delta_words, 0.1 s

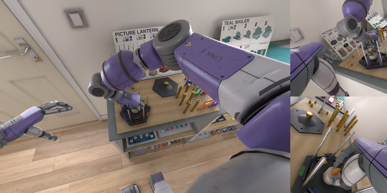R -53 513 299, 5 100 3, 100 -5 -2, 22, tips 15 29 124, 23 65 126, 7 65 125, -10 41 66. L -311 407 169, 38 88 27, -34 40 -85, 96, tips 15 12 123, 21 -106 124, 4 -106 125, -13 -107 122. Base. Head -21 55. Camera 1401, 0 82 58, 100 0 0

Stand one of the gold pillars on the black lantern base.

R up 17t500500500i500500500m500500500r500500500 B500500500
